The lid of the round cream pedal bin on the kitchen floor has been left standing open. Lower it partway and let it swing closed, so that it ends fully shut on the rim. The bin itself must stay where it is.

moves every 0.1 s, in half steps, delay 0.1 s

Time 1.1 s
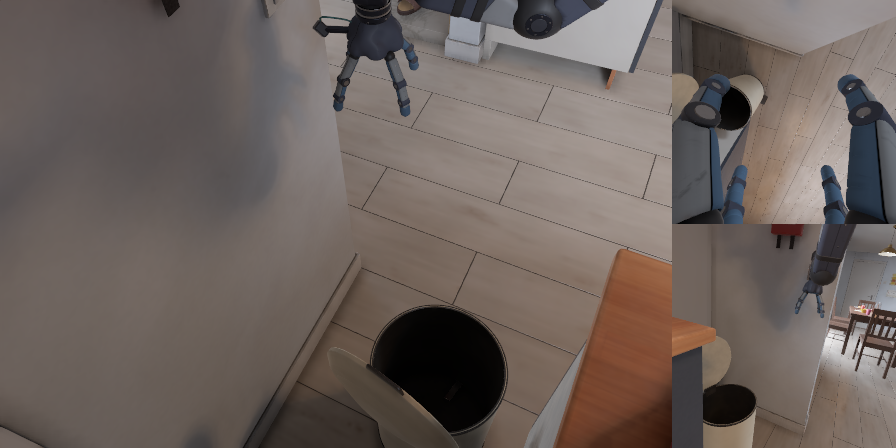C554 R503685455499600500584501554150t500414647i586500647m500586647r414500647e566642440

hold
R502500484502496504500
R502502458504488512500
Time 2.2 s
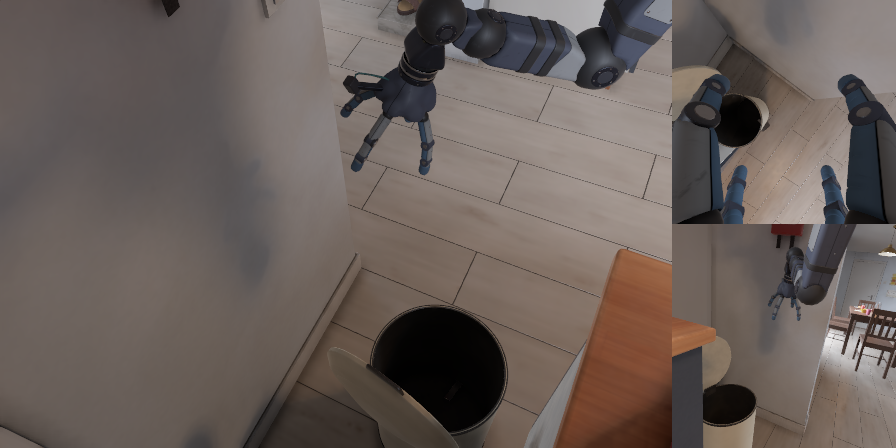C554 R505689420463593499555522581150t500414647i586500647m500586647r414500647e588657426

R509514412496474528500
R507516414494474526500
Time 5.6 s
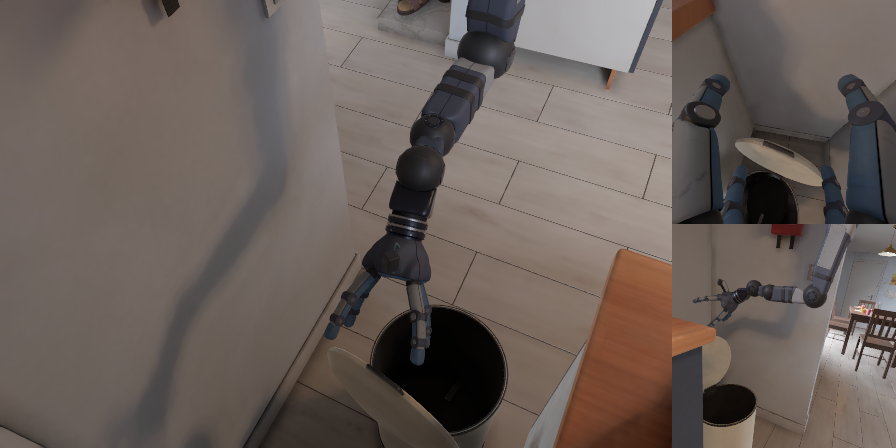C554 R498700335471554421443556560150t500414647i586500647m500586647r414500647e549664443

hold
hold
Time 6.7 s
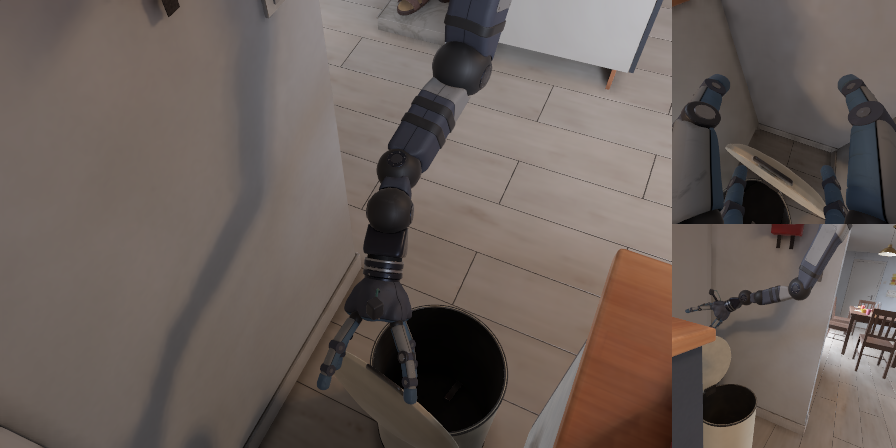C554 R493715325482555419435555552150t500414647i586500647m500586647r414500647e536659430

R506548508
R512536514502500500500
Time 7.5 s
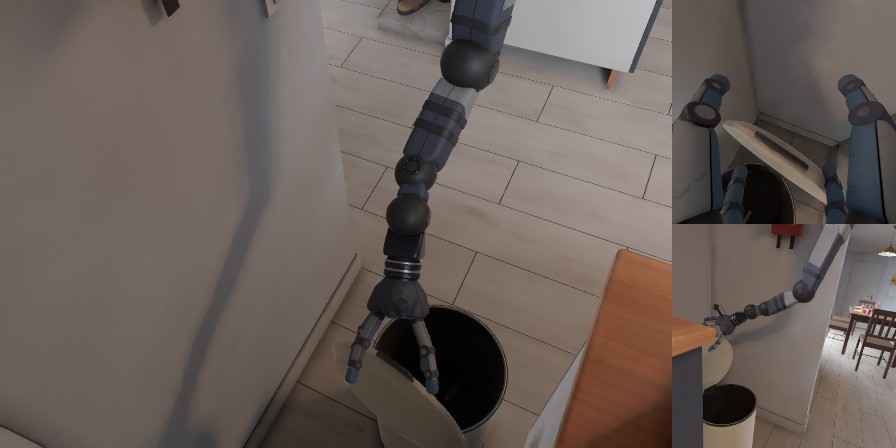C554 R502729335482557420430551551150t500414647i586500647m504585647r414500647e542661436

R553518556504494508500m496500500
R551518554504494508500
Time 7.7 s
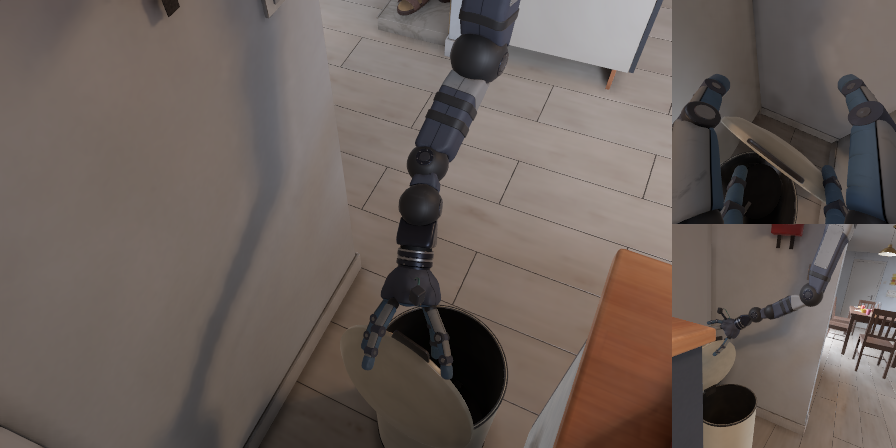C554 R508731341483558420428548550150t500414647i586500647m501587647r414500647e547663442

R550520552504494508500m499500500
R546520550504494506500m501500500
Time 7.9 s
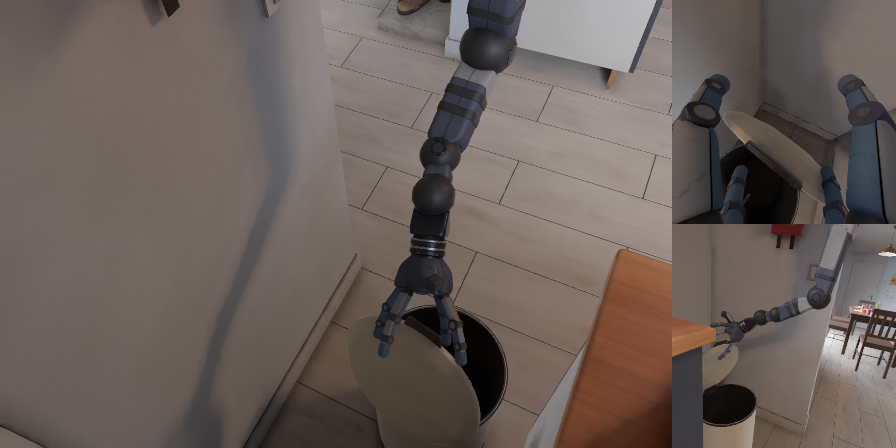C554 R514733347483559421425544549150t500414647i586500647m499586647r414500647e552664448

R542518548504494506500
R538512548502494506500
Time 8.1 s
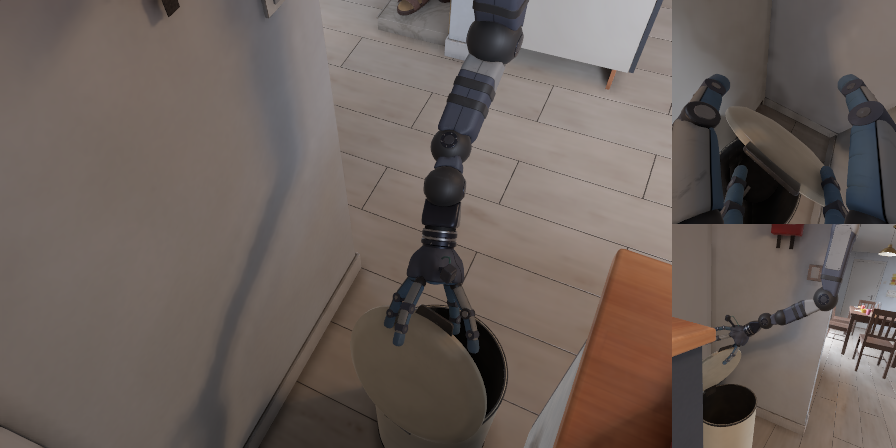C554 R519736353483560422423542548150t500414647i586500647m499586647r414500647e555665454

R536504550502496506500
R532488552
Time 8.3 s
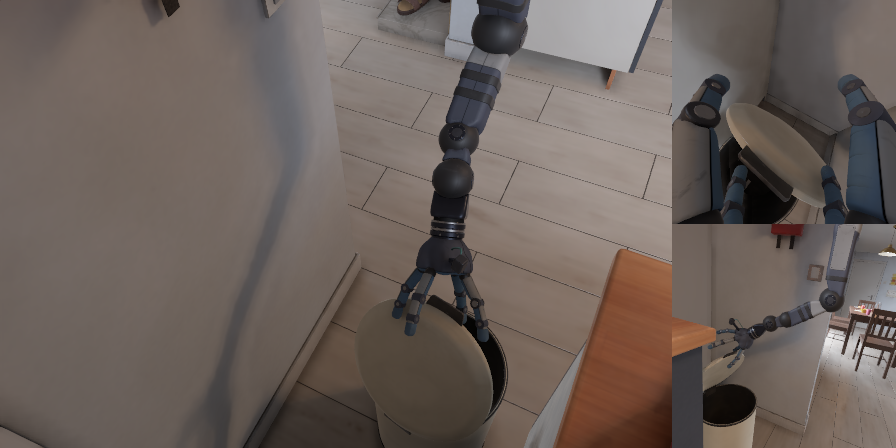C554 R524737358484560422421539547150t500414647i586500647m500586647r414500647e558664459

R529472554
R523456556
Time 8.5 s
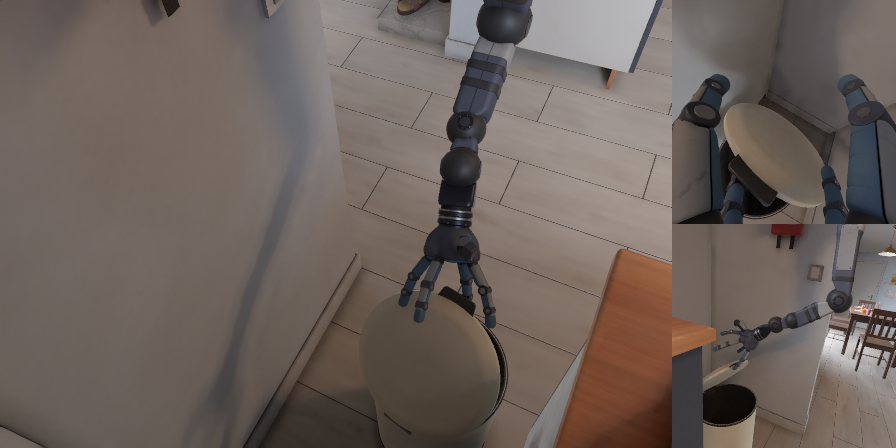C554 R527736364483561422420537547150t500414647i586500647m500586647r414500646e561664465

R521440554
R518430546
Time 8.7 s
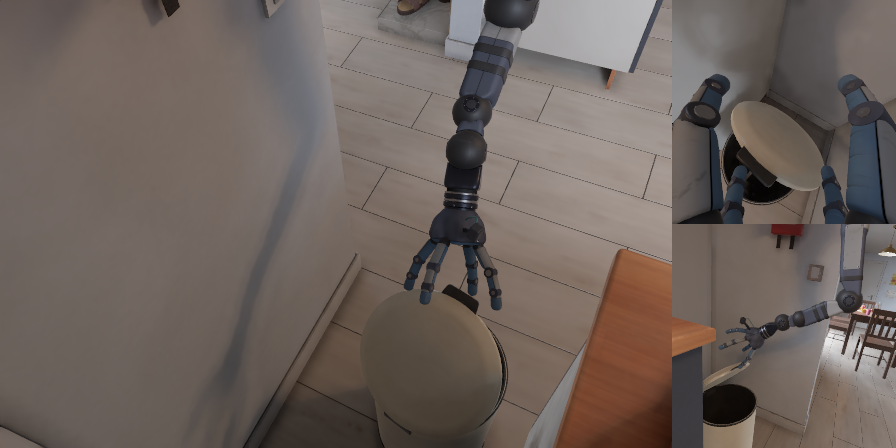C554 R530731371483561422420537547150t500414647i586500647m500586647r414500646e565662472

R512426538
R508436528
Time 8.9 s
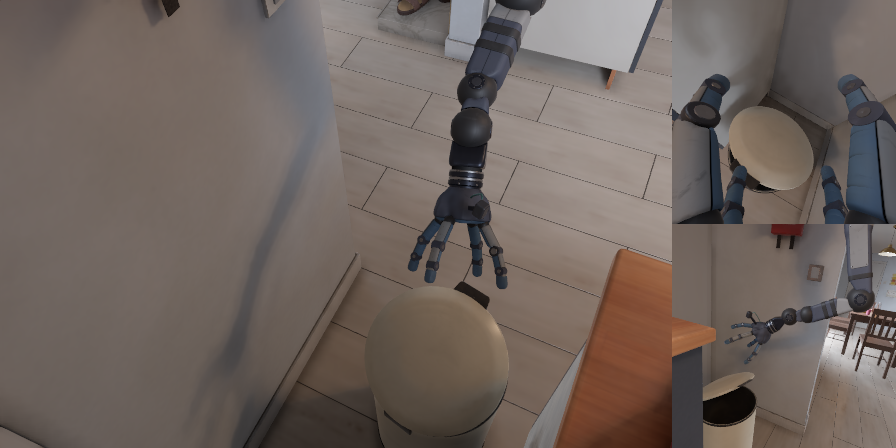C554 R532724376483561422420537547150t500414647i586500647m500586647r414500646e571659479

R506452518
R502472508
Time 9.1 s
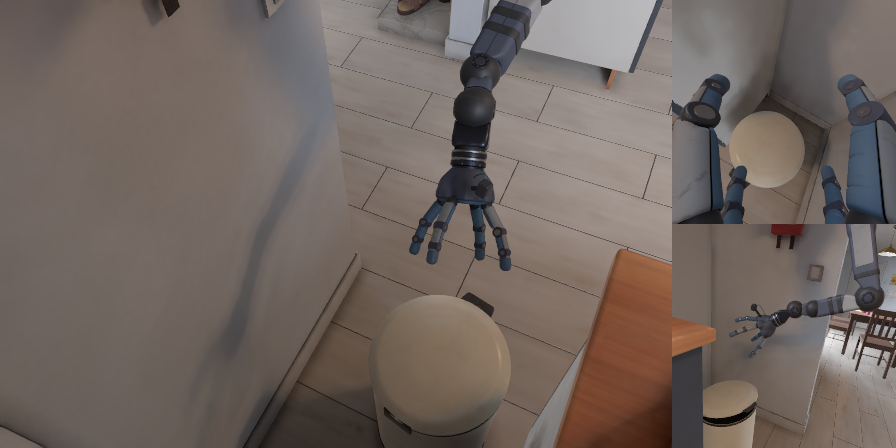C554 R533716380483561422420537547150t500414647i586500647m500586647r414500646e577657481

hold
hold
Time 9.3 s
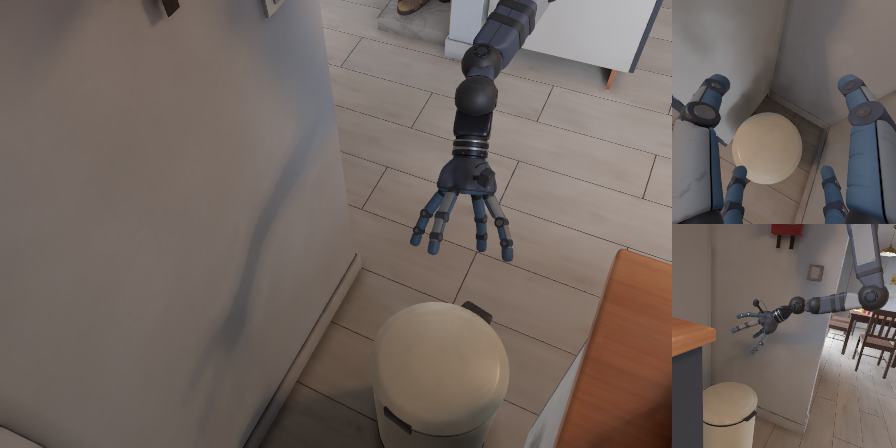C554 R534713381483561422420537547150t500414647i586500647m500586647r414500646e580656481

hold
hold
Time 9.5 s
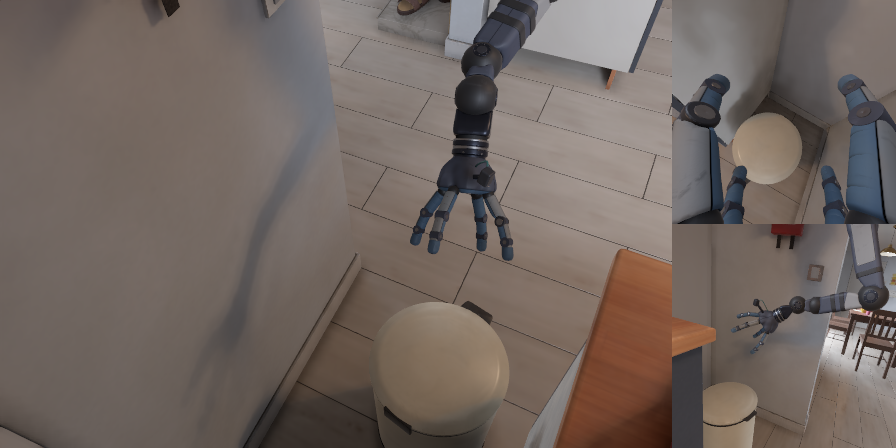C554 R533713381483561422420537547150t500414647i586500647m500586647r414500646e580656481

hold
hold
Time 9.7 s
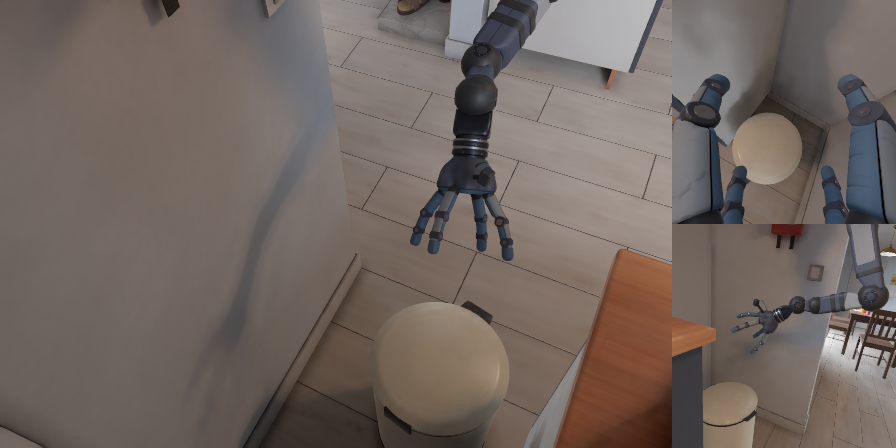C554 R533713381483560422420537547150t500414647i586500647m500586647r414500646e580656481

hold
hold
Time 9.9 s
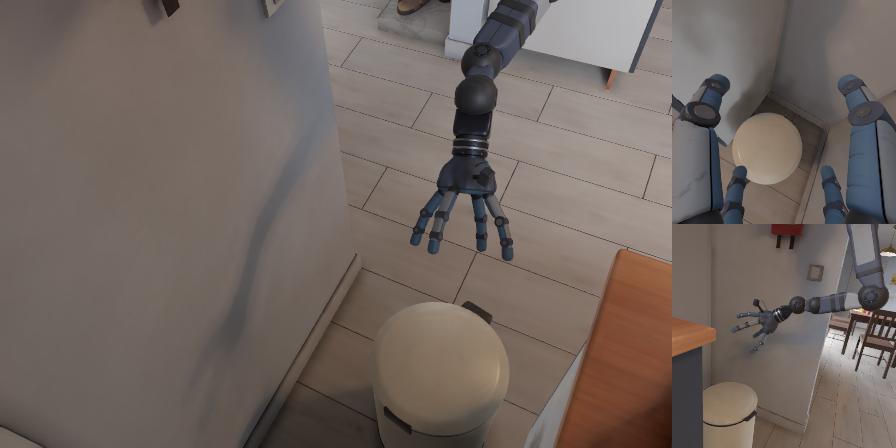C554 R533713381483560422420538547150t500414647i586500647m500586647r414500646e580656481

hold
hold
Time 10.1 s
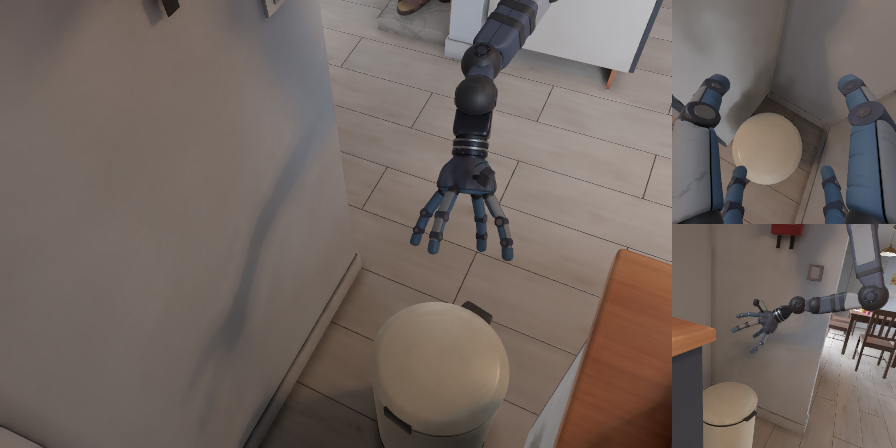C554 R533713381483560422420538547150t500414647i586500647m500586647r414500646e580656481

done
